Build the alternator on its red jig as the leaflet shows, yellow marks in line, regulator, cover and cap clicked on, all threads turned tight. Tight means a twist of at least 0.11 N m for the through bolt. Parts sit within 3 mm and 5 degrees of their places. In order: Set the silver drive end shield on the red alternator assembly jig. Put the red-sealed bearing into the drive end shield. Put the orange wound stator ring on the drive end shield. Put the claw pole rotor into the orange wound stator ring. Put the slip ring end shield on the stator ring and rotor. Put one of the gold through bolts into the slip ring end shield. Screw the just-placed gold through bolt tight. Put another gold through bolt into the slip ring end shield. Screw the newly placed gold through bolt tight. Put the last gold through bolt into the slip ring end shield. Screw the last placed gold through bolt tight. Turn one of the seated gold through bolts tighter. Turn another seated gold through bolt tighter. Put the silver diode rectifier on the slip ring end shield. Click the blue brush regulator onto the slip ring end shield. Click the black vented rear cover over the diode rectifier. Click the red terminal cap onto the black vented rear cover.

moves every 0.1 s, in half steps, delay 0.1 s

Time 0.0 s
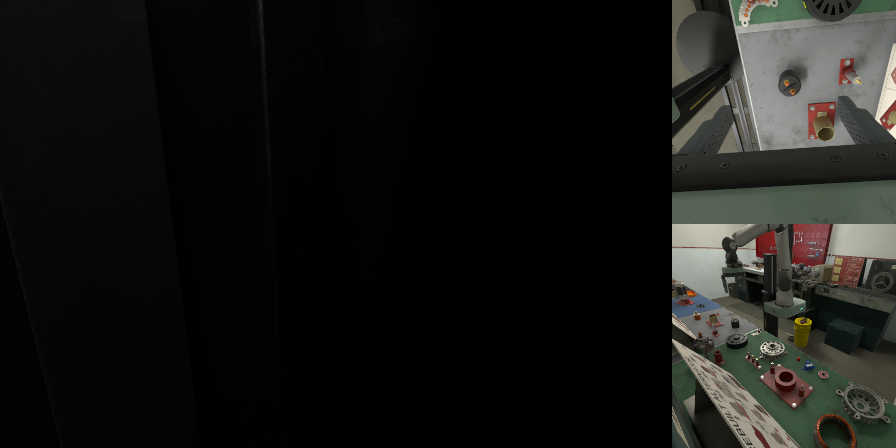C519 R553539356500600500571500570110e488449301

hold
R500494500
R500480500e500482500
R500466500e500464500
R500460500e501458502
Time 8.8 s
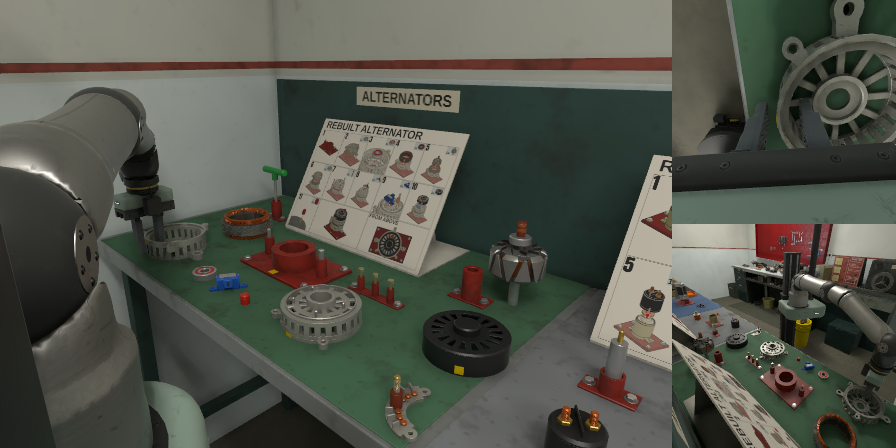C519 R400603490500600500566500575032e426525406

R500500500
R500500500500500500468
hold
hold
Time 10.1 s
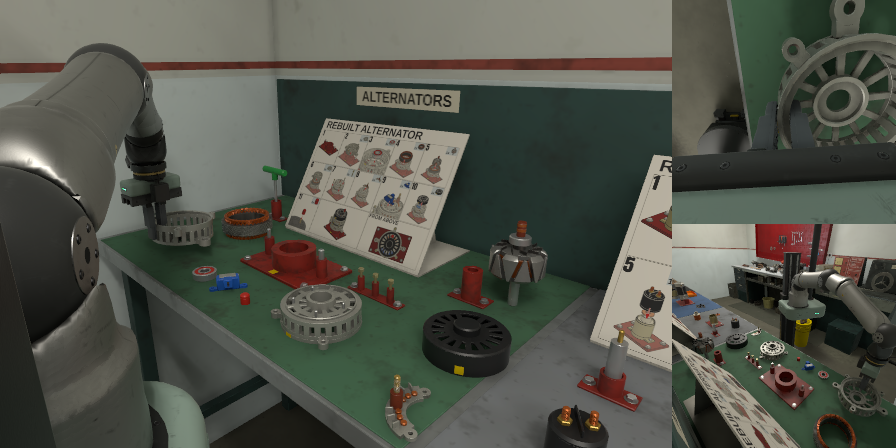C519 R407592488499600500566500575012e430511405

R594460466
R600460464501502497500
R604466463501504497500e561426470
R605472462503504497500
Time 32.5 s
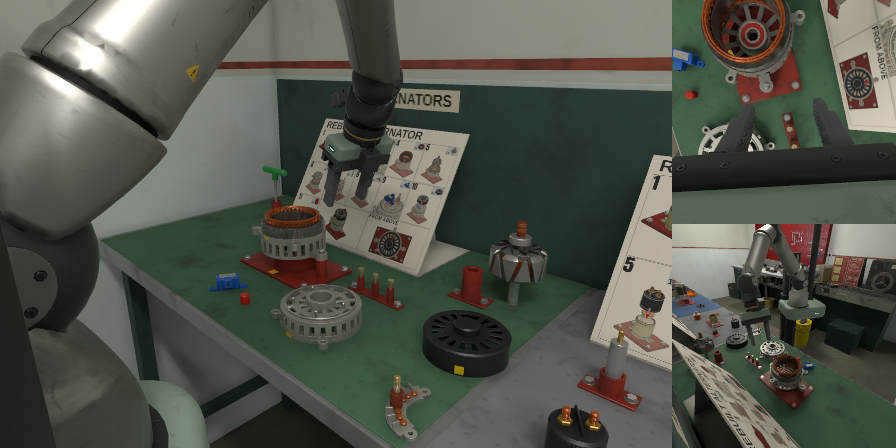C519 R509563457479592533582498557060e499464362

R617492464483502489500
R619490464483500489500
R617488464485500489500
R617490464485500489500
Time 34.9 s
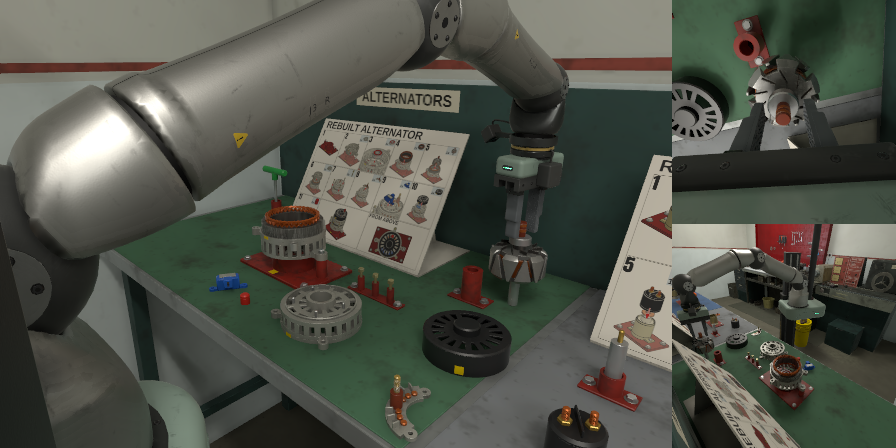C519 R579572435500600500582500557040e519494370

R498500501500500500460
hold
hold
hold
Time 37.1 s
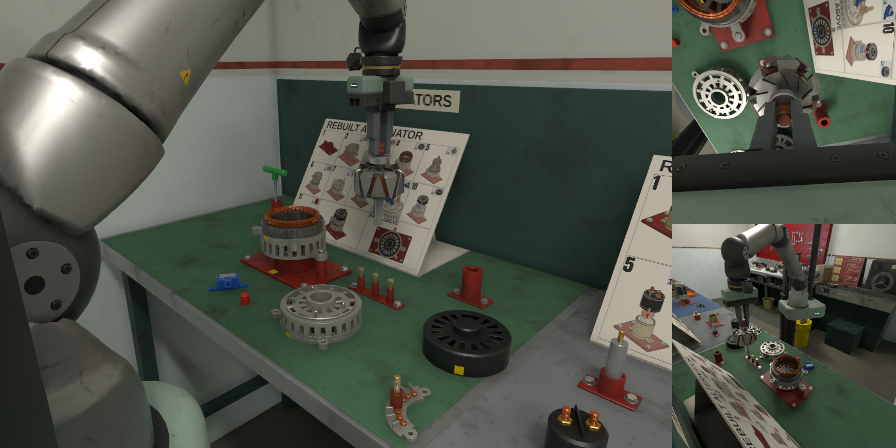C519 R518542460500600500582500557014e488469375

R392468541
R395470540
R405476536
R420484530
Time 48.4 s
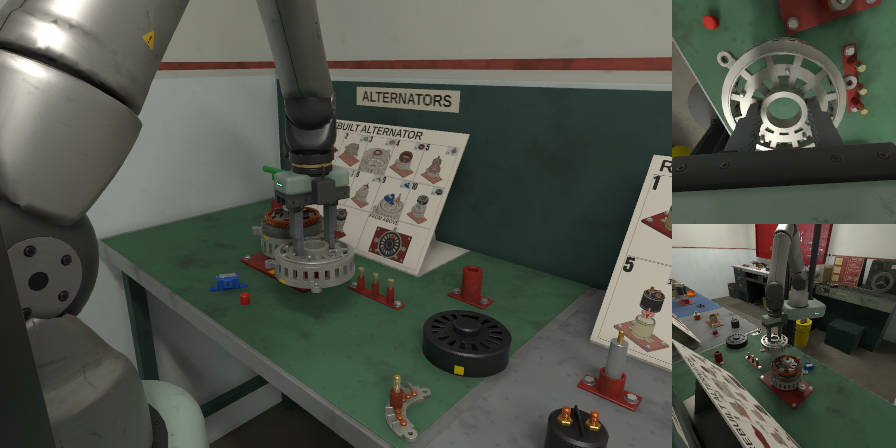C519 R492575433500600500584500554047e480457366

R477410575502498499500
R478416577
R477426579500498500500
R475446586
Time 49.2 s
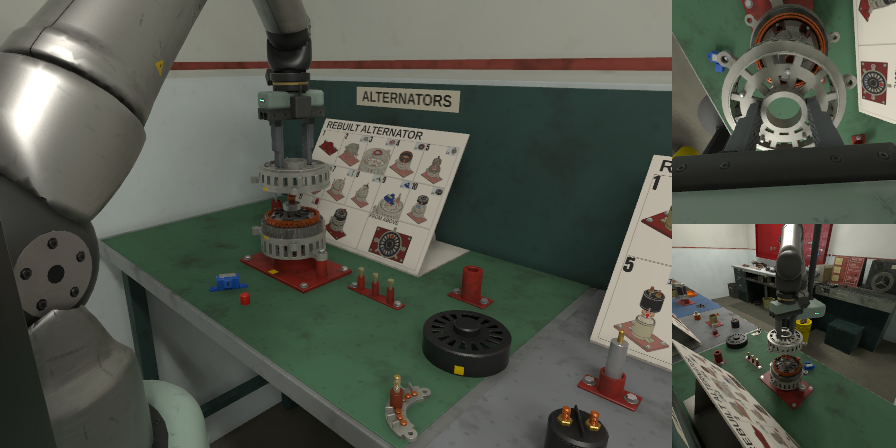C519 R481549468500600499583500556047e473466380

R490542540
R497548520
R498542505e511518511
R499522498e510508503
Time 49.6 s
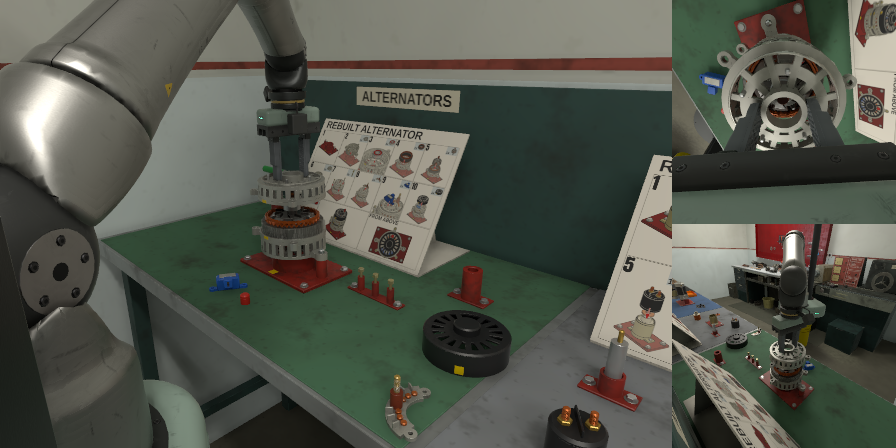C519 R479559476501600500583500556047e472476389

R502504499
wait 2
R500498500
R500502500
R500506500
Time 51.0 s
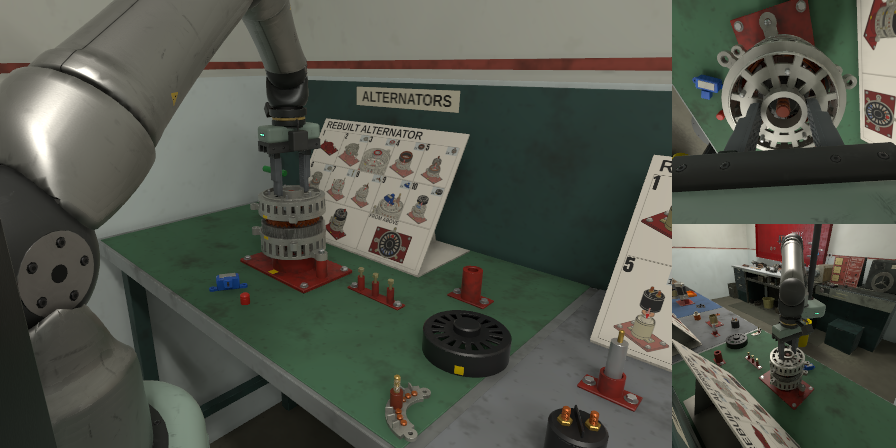C519 R479565476500600499582500557047e474479390

R500508500
R500508500
R499508498
R499508498
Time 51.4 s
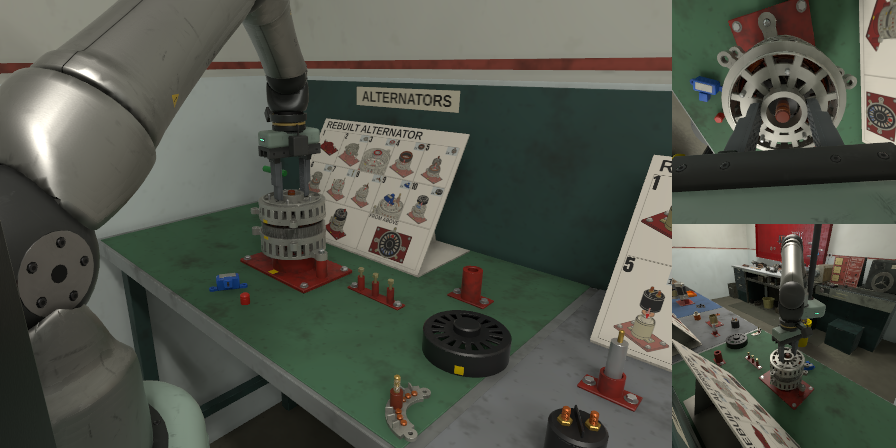C519 R479568476500600499582500557047e474480391

R500508500
R500508500
R500508500
R500506500
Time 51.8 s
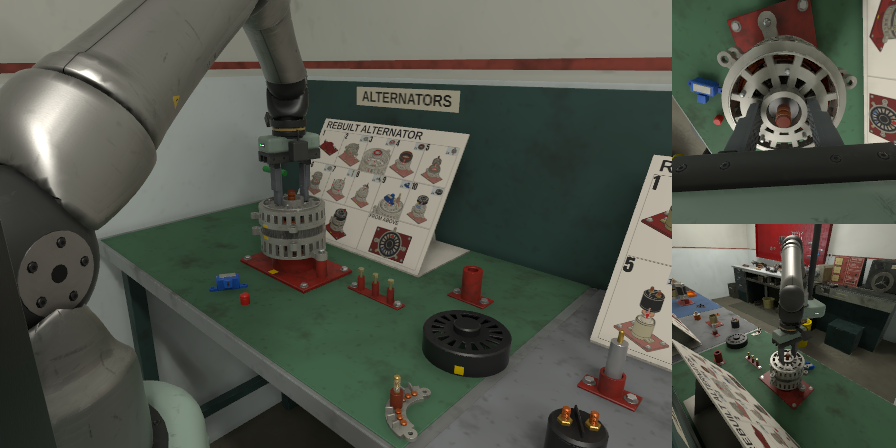C519 R479570476500600499582500557047e474481391

R500502500
hold
hold
R500498500500500500500
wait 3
R500500500500500500515
hold
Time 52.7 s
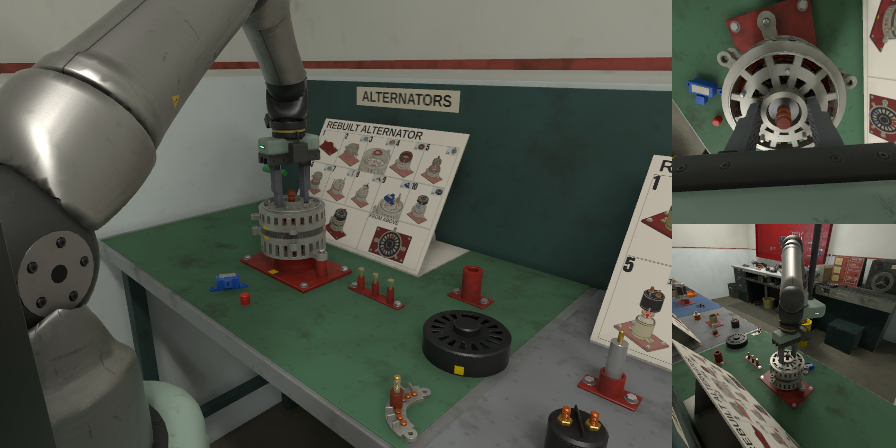C519 R479571476500600500582500557047e474480391

hold
hold
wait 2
R500476500
R500452500
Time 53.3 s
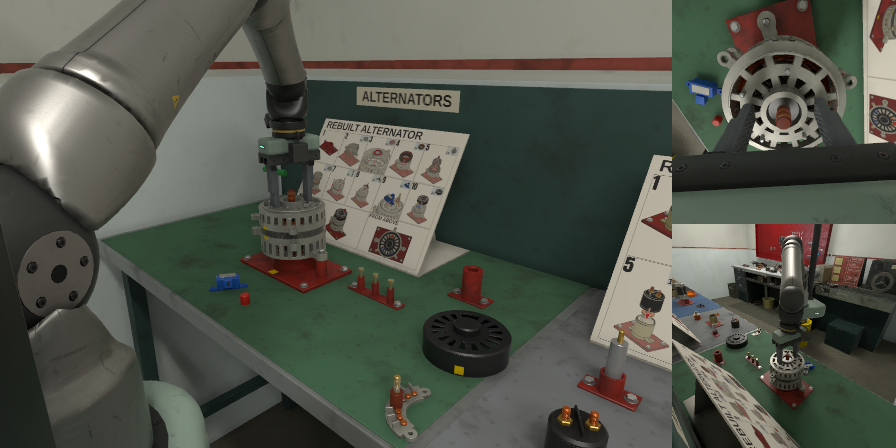C519 R479570476500600499582500557062e474480391

R503448497
R510460492498498501488
R525478480500496500500
R541498467500494500500
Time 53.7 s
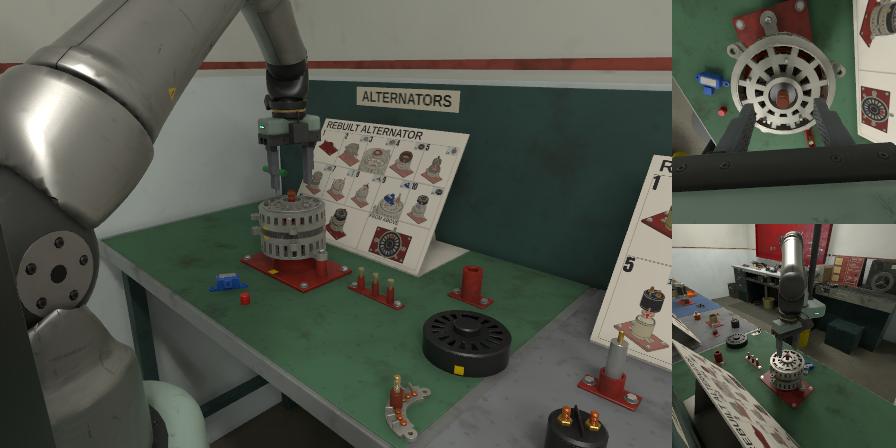C519 R480561475500600499582500557050e474477389

R560516454500492500500
R572534443500490500500
R577550437500490500500
R577562437500490500500
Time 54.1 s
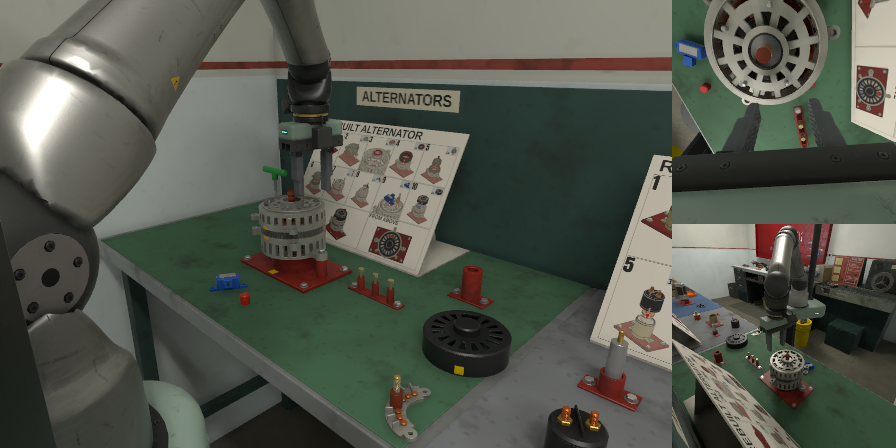C519 R493564465500600500578500562050e480471382

R575568439500490500500
R571566443500490500500
R554554456500492500500
R536536471500494500500
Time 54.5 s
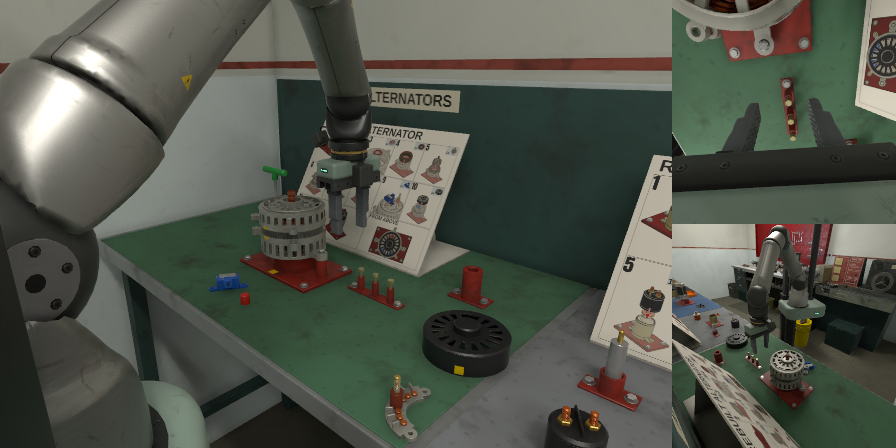C519 R509578452500600500573500568050e490472377

R518518485
hold
hold
hold
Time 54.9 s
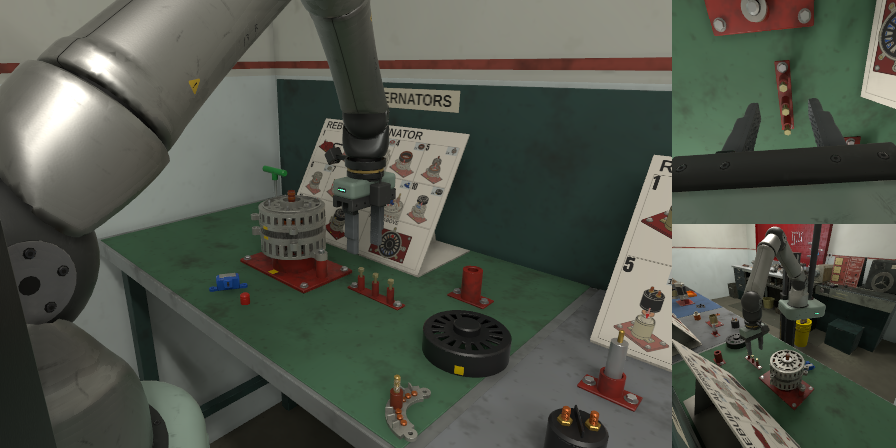C519 R514583447500600500571500570050e493473376

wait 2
R500518500500500500472
R500538500
R500544500
R500540500
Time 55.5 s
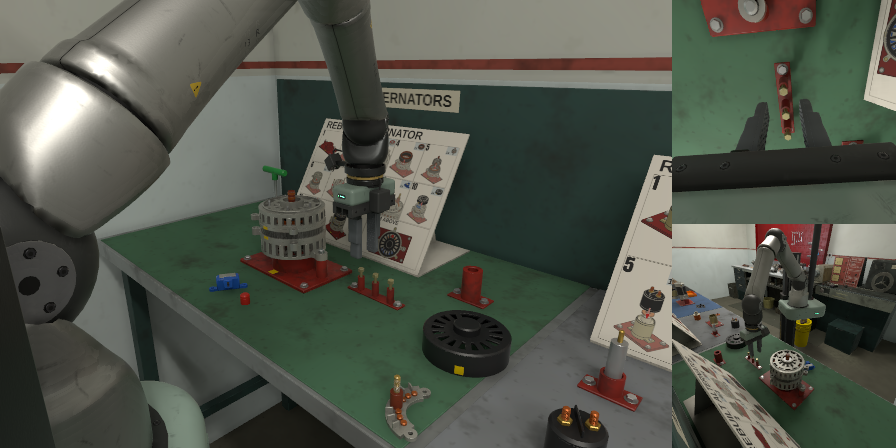C519 R514589448500600500571500570022e494476379

R500534500
R500528500
R500516500
hold
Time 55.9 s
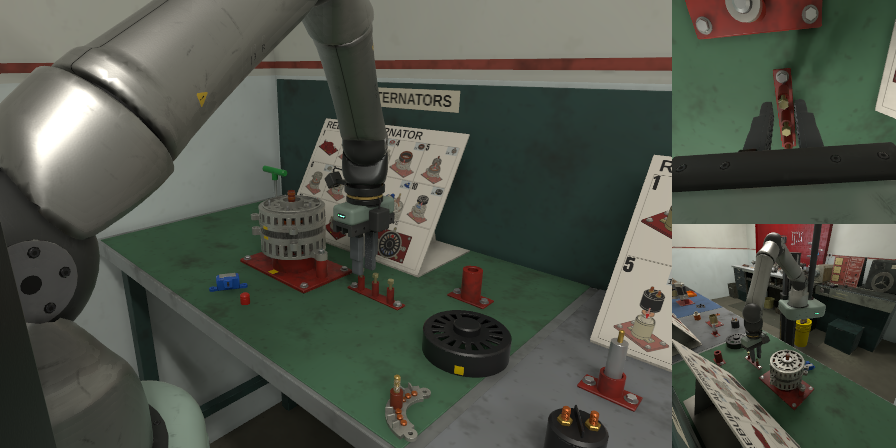C519 R514596448500600500571500570022e495479381

hold
R500500500501500502478
hold
hold
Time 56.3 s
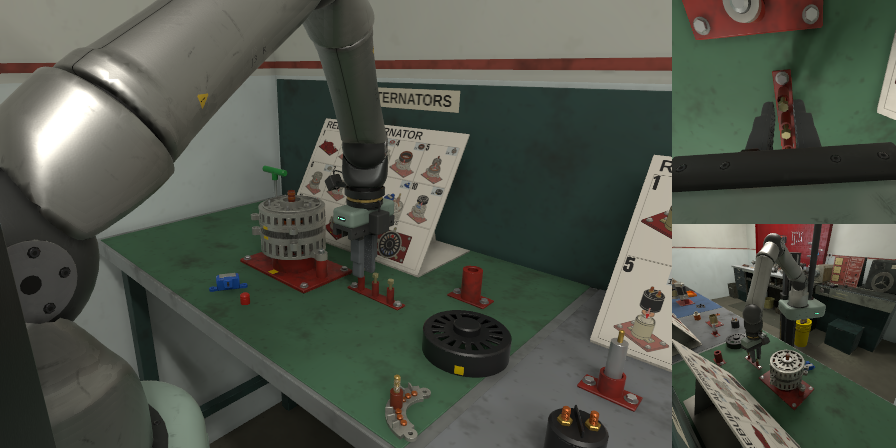C519 R514596448500600500571500570009e496479380

hold
hold
hold
R500472500
R496442501500502500500
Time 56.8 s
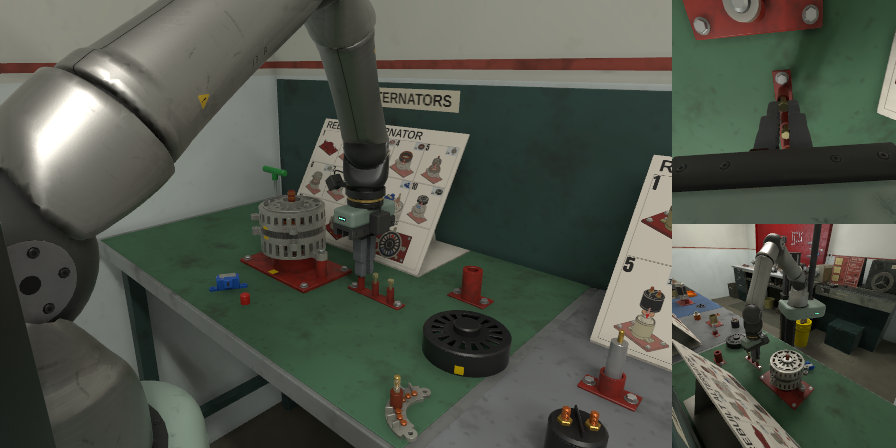C519 R514595448499600500571501570009e496479380

R480422503500510500500
R462420508500522500500
R441418514499534498500
R425422518500544500500
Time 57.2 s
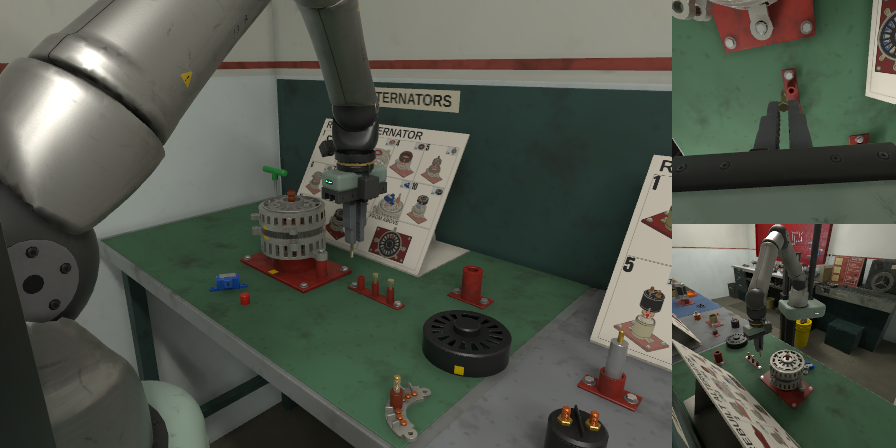C519 R508578449500600501580500561009e490471376

R413422520500550500500e444462489
R415424517498552501500
R425438516498546501500
R439460514500536500500
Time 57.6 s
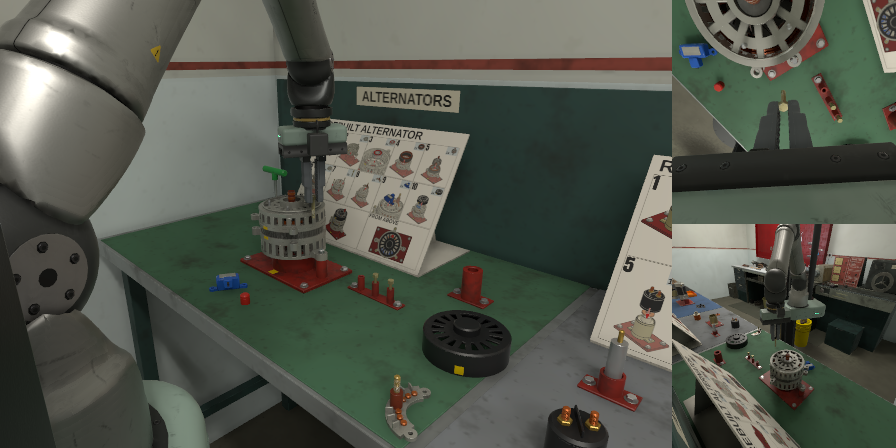C519 R488560453500600500597500523009e475461373

R461492510500522500500
R479522506500512500500
R492542501
R497544499
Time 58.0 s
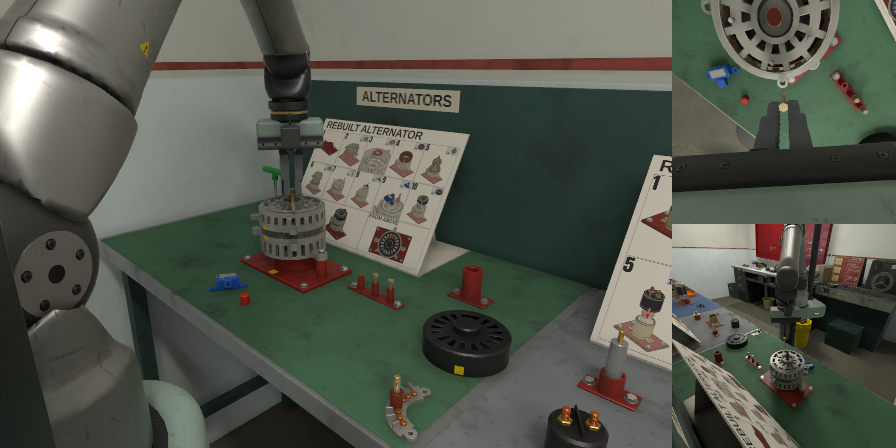C519 R482561455500600500599500512009e471461375

R500528500
hold
hold
hold
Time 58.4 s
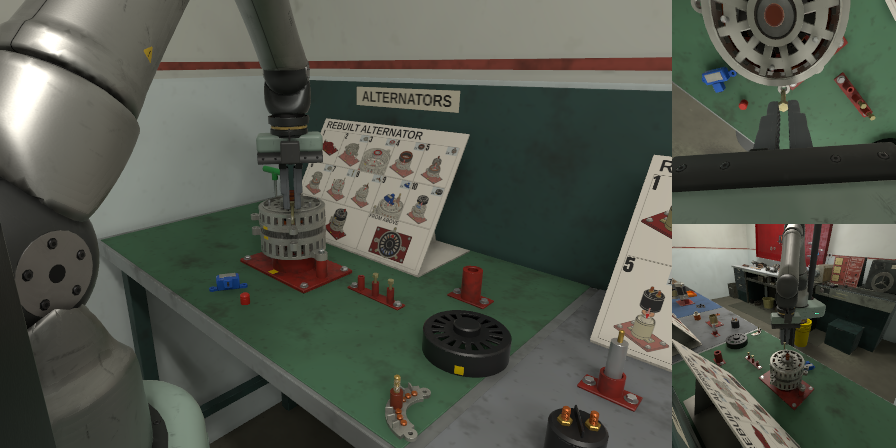C519 R482566455500600500599500512009e472463377

hold
hold
R501498502
hold
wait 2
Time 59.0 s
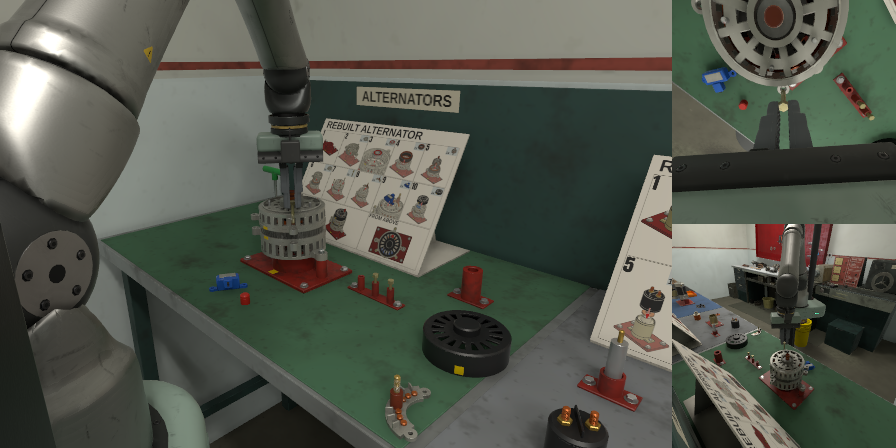C519 R482566455500600500599500512009e472463377

R500504500
R500508500
R500510500
R502510499
R501510497
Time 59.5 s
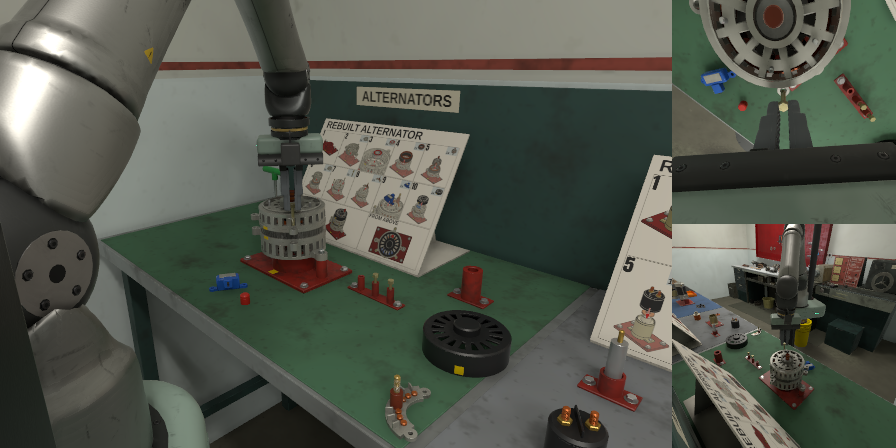C519 R482567455500600500599500512009e472463377

R499510498501502502500
R500510500
R501512502500500500500
R500512500
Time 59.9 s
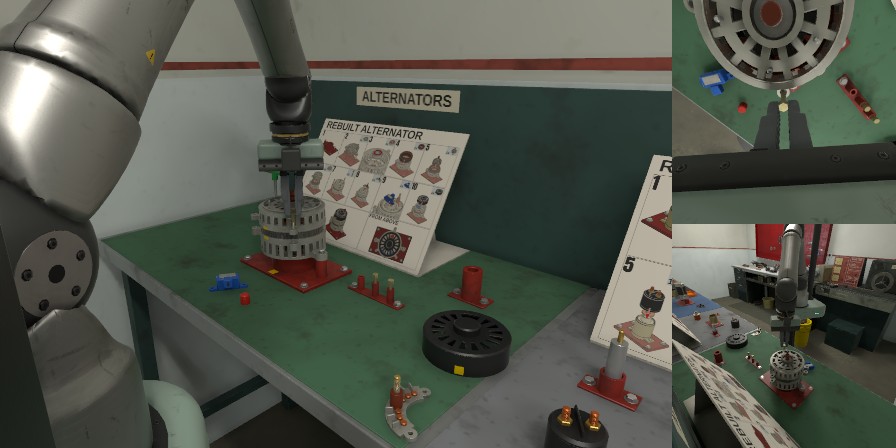C519 R482570455500600500599500511009e472464378

R500510500
R500508500
R500510500
R500510500
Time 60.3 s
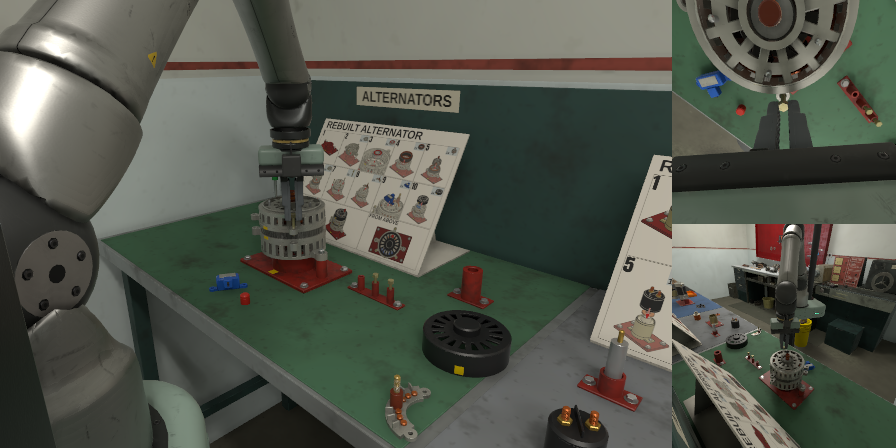C519 R482572455500600500599500511009e472465379

R500510500
R500510500
R500512500
R500512500
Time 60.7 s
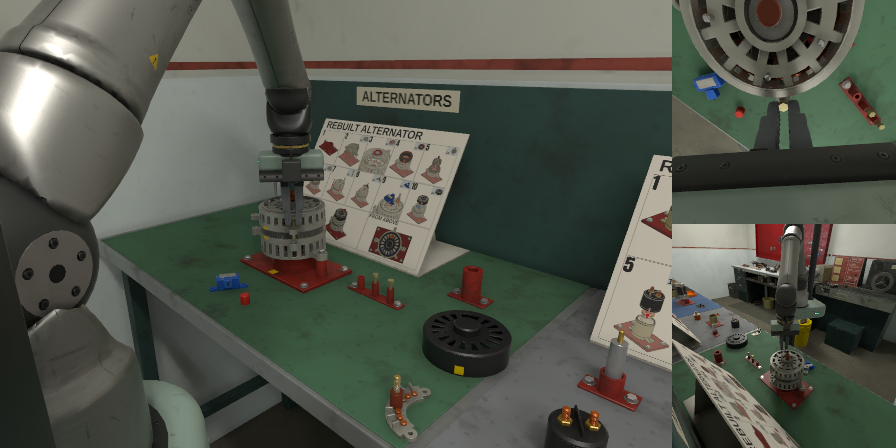C519 R482575455500600500599500511009e473466380

R500510500
R500506500
R500500500500500500500
hold
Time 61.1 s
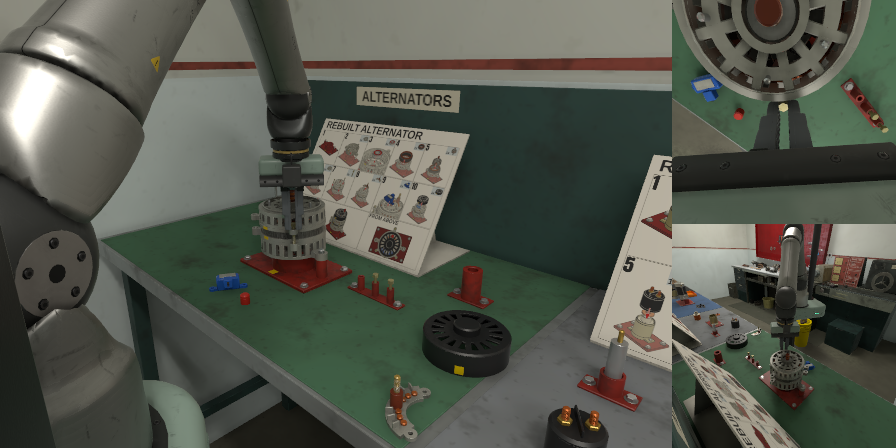C519 R482576455500600500599500511009e473467380

hold
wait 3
R500500500500504500500
R498500501500530500500
R498500501500556500500
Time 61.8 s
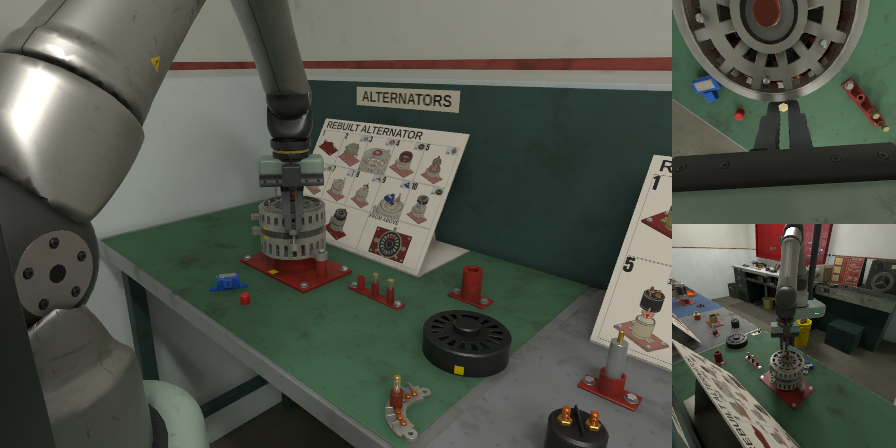C519 R482576455499600500600501507009e473467380

R496500501500564500500
R498500501500556500510
R500500500500506500503
R503500497500448500497
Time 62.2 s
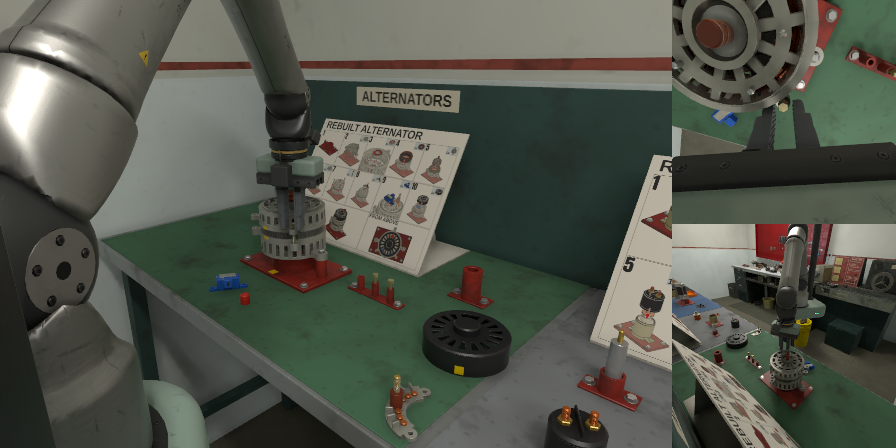C519 R481576455500600500594500467017e468466381

R506500498500410500500
R506500500500392500500
R507500502500392500500
R505500502500410500493
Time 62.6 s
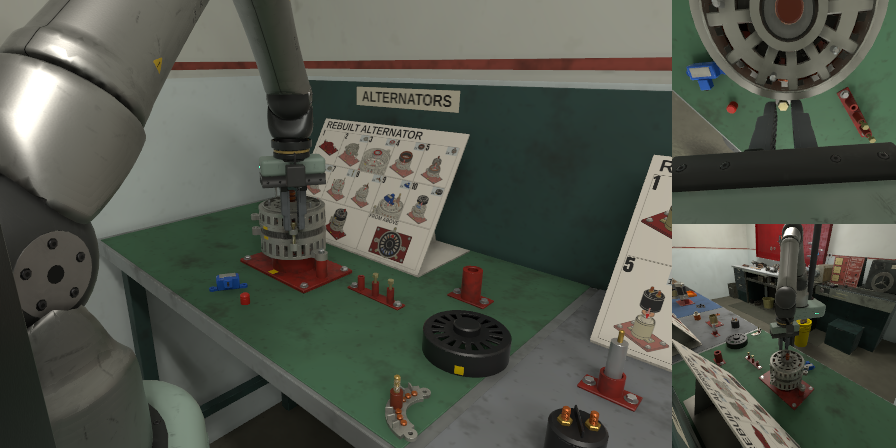C519 R482576454500600500593500536015e474467380

R500500500500484500500
R496500500500564500500
R493500498500602500500
R494500500500612500497
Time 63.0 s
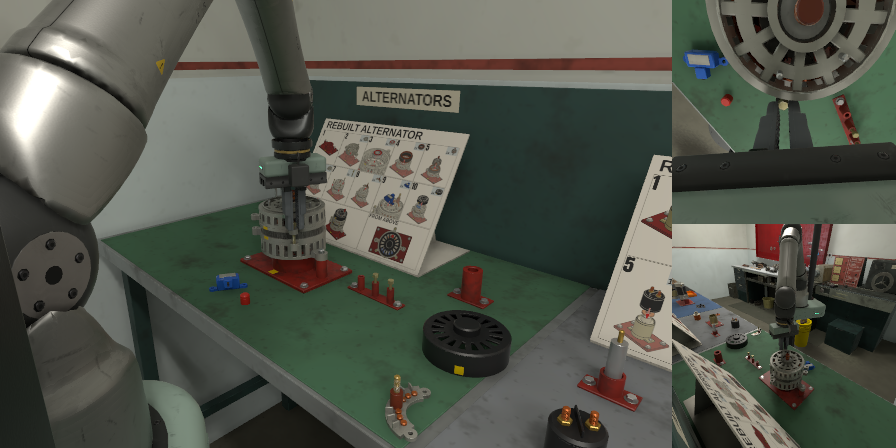C519 R482576454500600500598500519009e473466380

R493500503500610500500
R494500502500590500503e474498505
R501500502500514500500
R504500500500436500503
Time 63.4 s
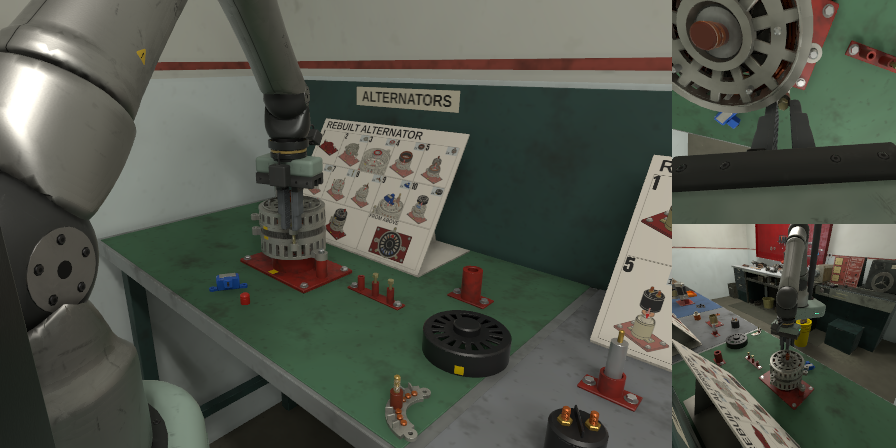C519 R481576455500600500594500466012e468466381

R506502500500400500500
R506500500500388500500
R507500502500390500500
R507500502500412500493
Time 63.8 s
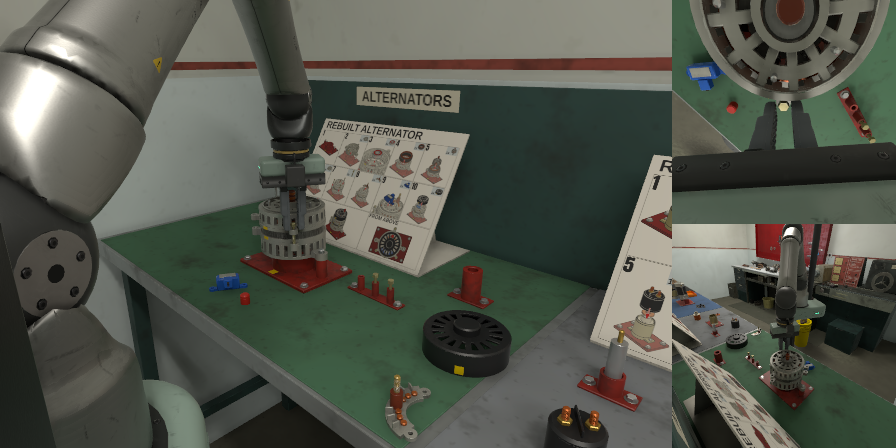C519 R482576455500600500593500536015e474467380

R500500500500486500500
R496500500500562500500
R493500498500600500500
R493500498500612500497
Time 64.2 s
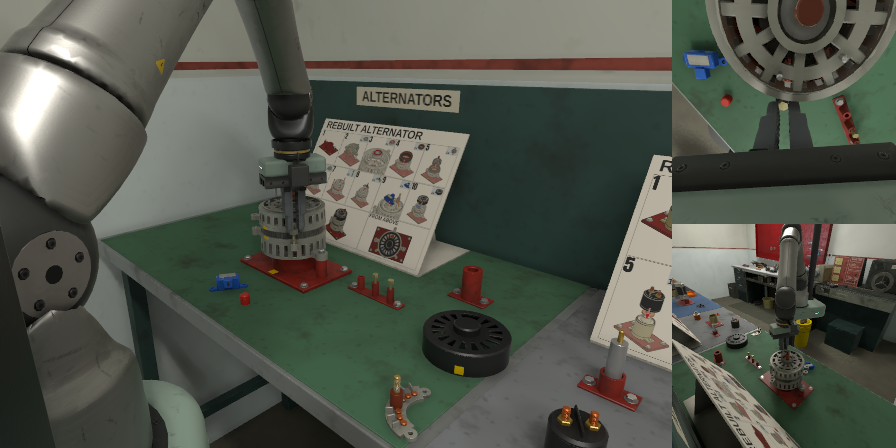C519 R482576454500600500596500529009e475467380

R494500500500610500500e470496505
R494500502500590500503
R500500500500514500500
R504500499500436500503
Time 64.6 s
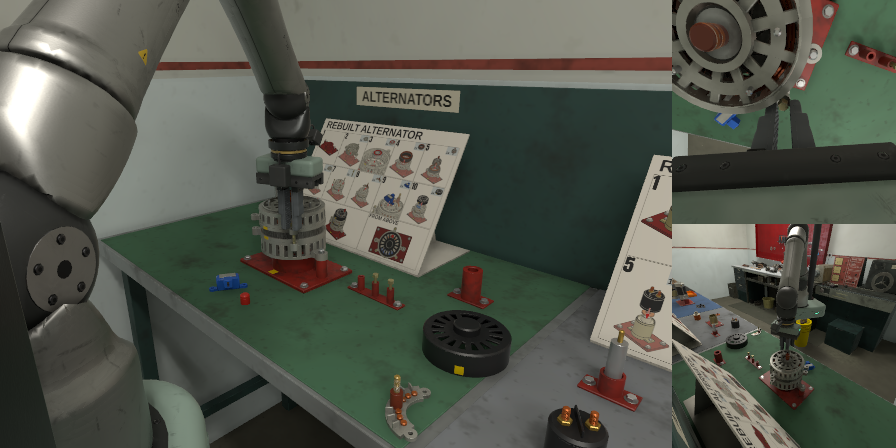C519 R481576455500600500592500461012e468466381

R508500499500398500500
R507500502500388500500
R505500502500392500500
R505500502500412500493
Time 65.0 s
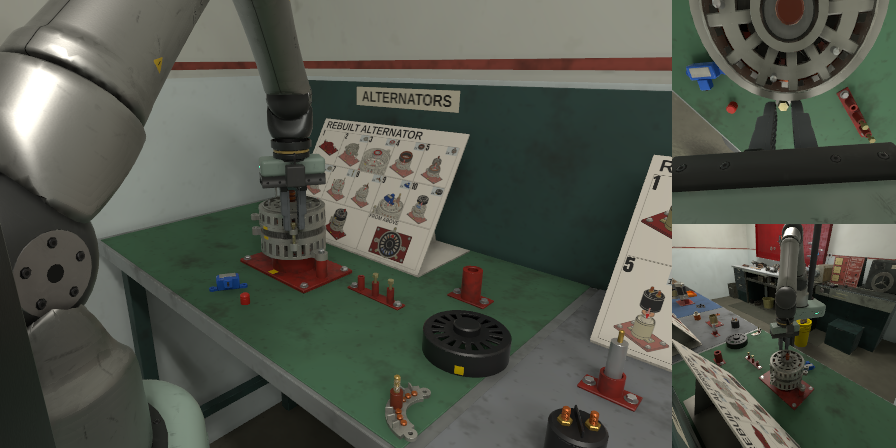C519 R482576455500600500593500536015e474467380

R500500500500484500500
R497500499500562500500
R495500498500602500500
R493500498500612500497
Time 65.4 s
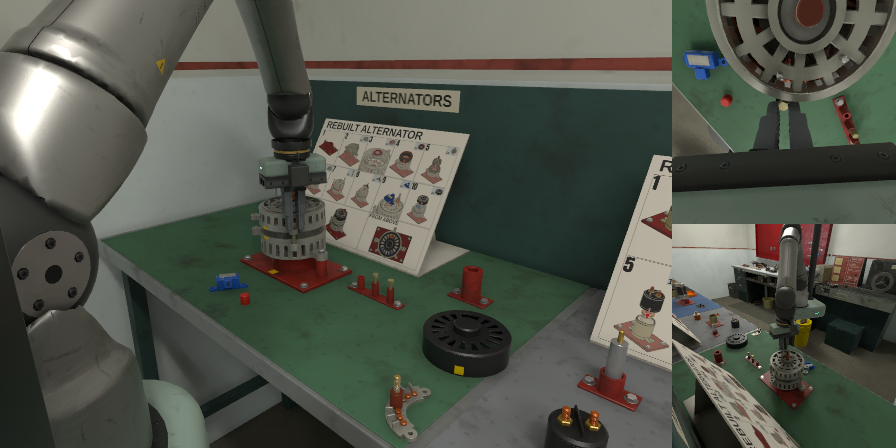C519 R482576454500600500596500529009e475467380

R494500500500610500500
R494500502500590500503
R500500500500514500500
R504500499500436500503
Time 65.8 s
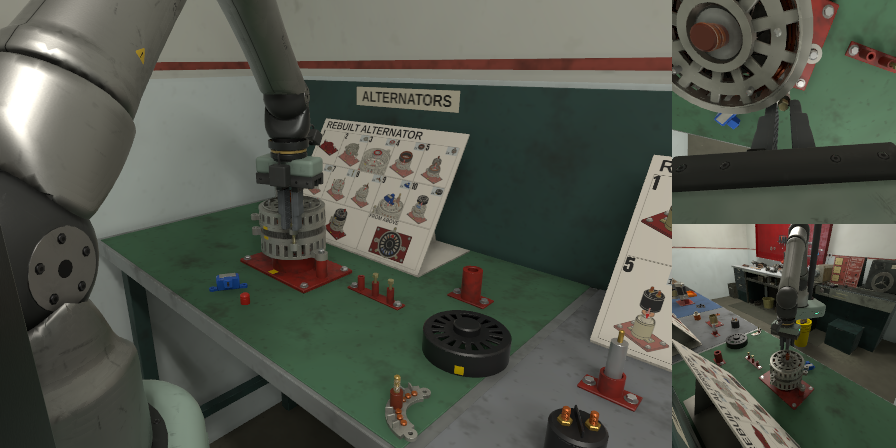C519 R481576455500600500592500461012e467466382

R508500499500398500500e543504490
R506500500500388500500
R507500502500392500500
R503500503500412500493
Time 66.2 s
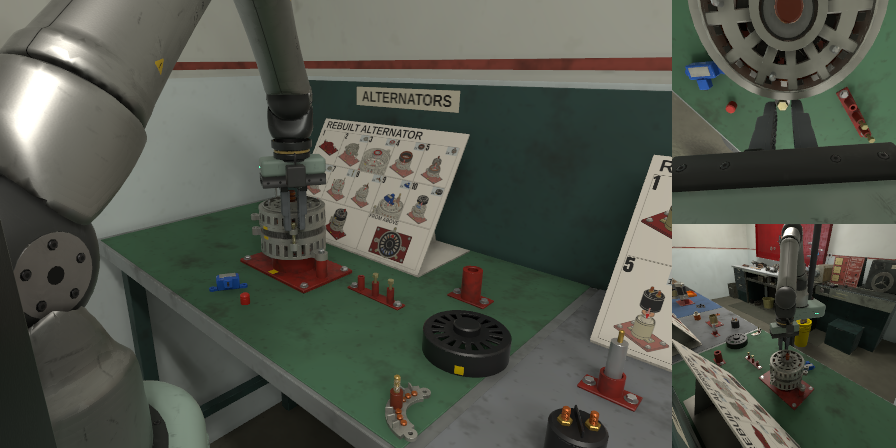C519 R483576454500600500593500536015e474467380

R501500502500486500500
R497500499500564500500
R493500498500600500500
R493500498500612500497
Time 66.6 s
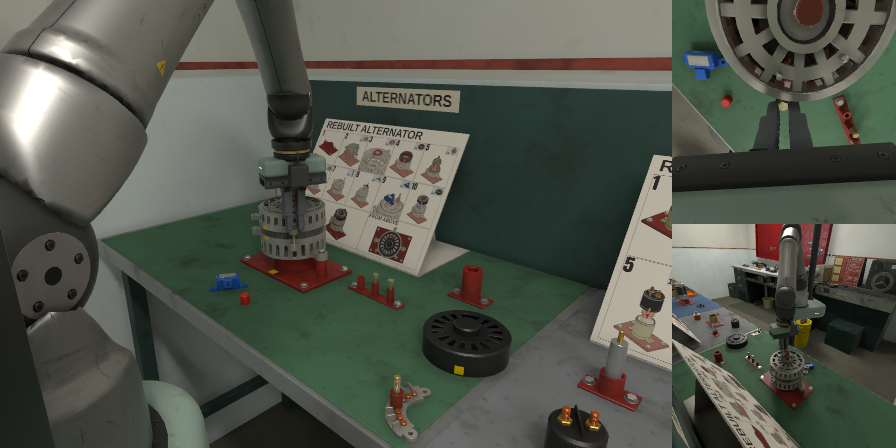C519 R482576454500600500596500529009e475467380

R494500500500610500500
R494500502500588500503
R500500500500514500500
R504500499500436500506
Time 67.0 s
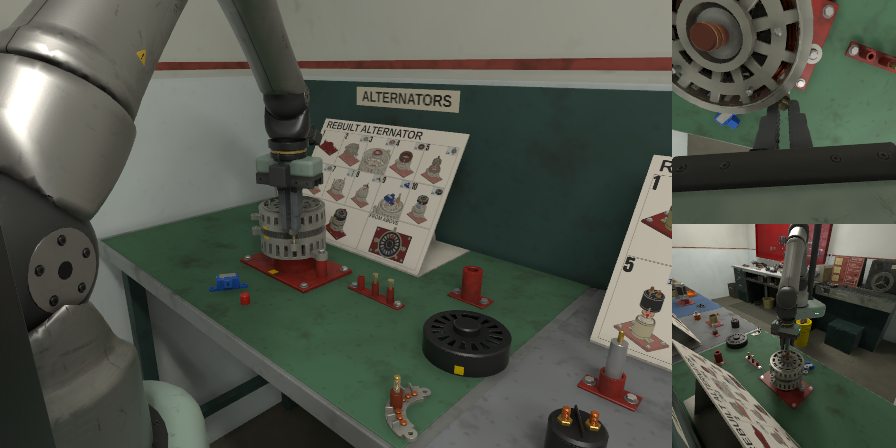C519 R481576454500600500594500466009e468466381

R506500500500398500500
R507500502500388500500
R507500502500392500500
R505500502500412500493e538506492
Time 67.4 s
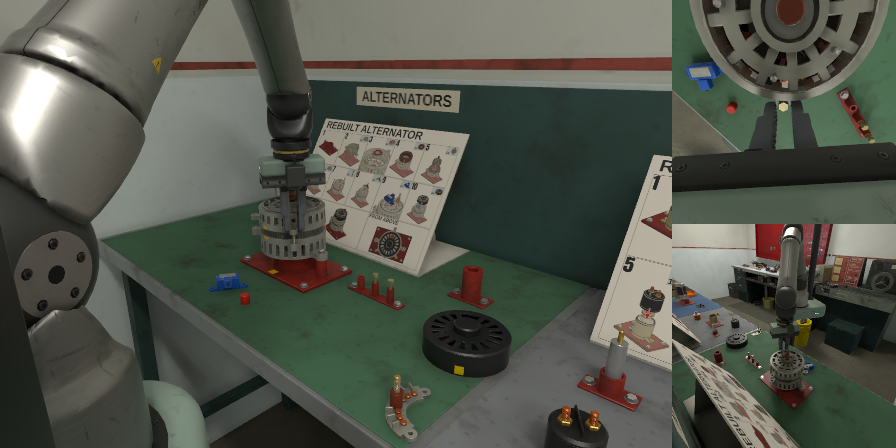C519 R482576455500600500593500536015e473467380

R500498500500486500500
R497500499500564500500
R495500498500602500500
R493500498500612500497
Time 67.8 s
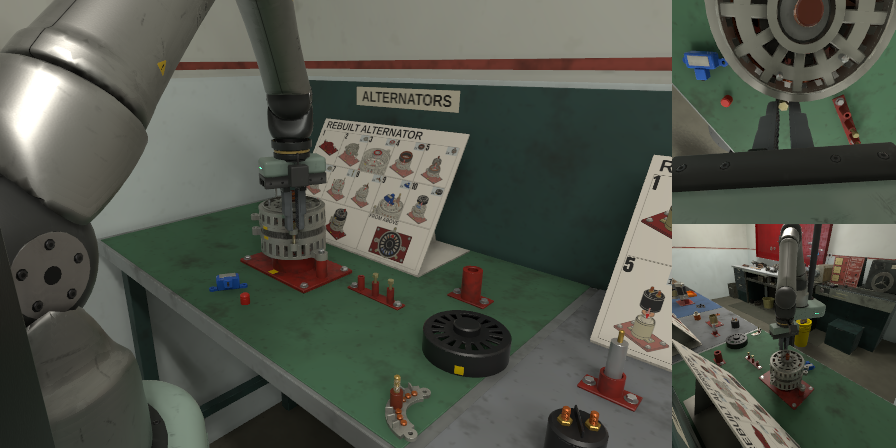C519 R482576454500600500596500528010e476467380

R494500500500608500497
R494498502500588500500
R500498500500514500500
R504498499500436500505
